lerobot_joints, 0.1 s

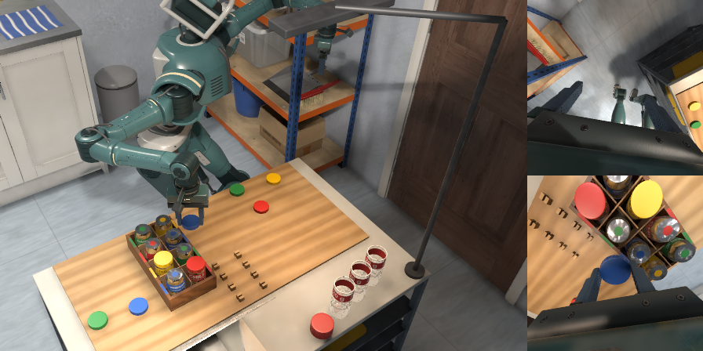R joints 91 125 -84 116 -87 96 -112, 183 -559 163, 2 0 -100, -97 -23 -1, 51. L joints 114 52 -99 98 -74 97 -134, 461 264 253, 0 0 -100, 0 -100 0, 110. Torso joints 332. Base. Camera 558 -1564 1292, -12 74 -67, 98 20 4
{"right_j1.pos": 91.1, "right_j2.pos": 125.1, "right_j3.pos": -83.8, "right_j4.pos": 116.5, "right_j5.pos": -87.4, "right_j6.pos": 95.7, "right_j7.pos": -112.1, "right_grip.pos": 46, "left_j1.pos": 113.8, "left_j2.pos": 52.3, "left_j3.pos": -99.4, "left_j4.pos": 97.9, "left_j5.pos": -74.3, "left_j6.pos": 97.4, "left_j7.pos": -134.4, "left_grip.pos": 100, "t1.pos": 331.5, "forward.pos": 0.0, "left.pos": 0.0, "turn_left.pos": 0.0}

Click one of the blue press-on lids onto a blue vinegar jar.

{"right_j1.pos": 90.9, "right_j2.pos": 130.8, "right_j3.pos": -82.1, "right_j4.pos": 114.5, "right_j5.pos": -87.0, "right_j6.pos": 97.5, "right_j7.pos": -119.7, "right_grip.pos": 36, "left_j1.pos": 113.8, "left_j2.pos": 52.3, "left_j3.pos": -99.4, "left_j4.pos": 97.9, "left_j5.pos": -74.3, "left_j6.pos": 97.5, "left_j7.pos": -134.4, "left_grip.pos": 100, "t1.pos": 330.6, "forward.pos": -0.1, "left.pos": 0.0, "turn_left.pos": 0.0}
